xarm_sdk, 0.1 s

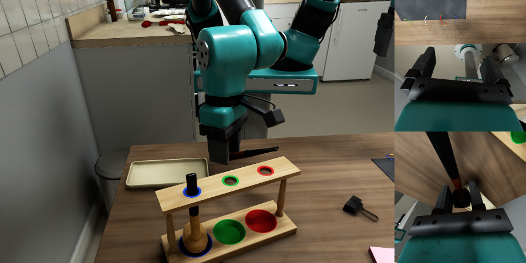R 780 -55 874, 8 2 -100, 93 -37 6, 36. L 641 281 1040, 0 0 -100, 0 -100 0, 94. Camera 1247 -13 1181, -86 -17 -49, -17 98 -4
right.set_servo_cartesian([779.6, -54.6, 873.9, 176.5, -2.8, 68.4])
right.set_gripper_position(327)
left.set_servo_cartesian([640.9, 281.4, 1039.5, 179.9, 0.0, 0.0])
left.set_gripper_position(850)

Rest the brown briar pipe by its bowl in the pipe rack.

right.set_servo_cartesian([791.8, -61.3, 867.8, 177.4, -9.2, 62.8])
right.set_gripper_position(3)
left.set_servo_cartesian([640.8, 281.4, 1039.7, 180.0, 0.0, 0.0])
